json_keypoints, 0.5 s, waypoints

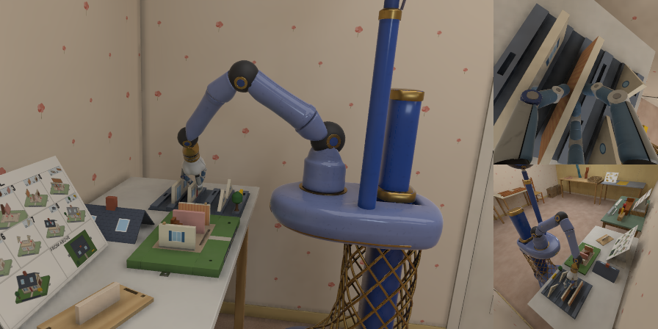R 540 -185 59, 0 -55 -84, -100 -1 1, 24, tips 0 -19 147, 17 10 147, -18 10 146. Base. Camera 157 1310 522, 12 -96 -24, -99 -14 5
{"arm": {"points": [540.9, -119.0, 159.2, 562.1, -184.5, 58.5, 518.5, -184.7, 58.9], "thumb": [0.0, -19.4, 146.6], "index": [17.0, 9.6, 146.8], "middle": [-17.8, 10.1, 146.5]}, "base": [0.0, 0.0, 0.000]}

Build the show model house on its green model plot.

{"arm": {"points": [540.7, -119.1, 159.3, 550.4, -184.5, 58.7, 530.3, -184.6, 58.9], "thumb": [0.0, -18.3, 146.5], "index": [7.8, 4.7, 146.5], "middle": [-10.7, 5.8, 146.7]}, "base": [0.0, -0.1, 0.000]}
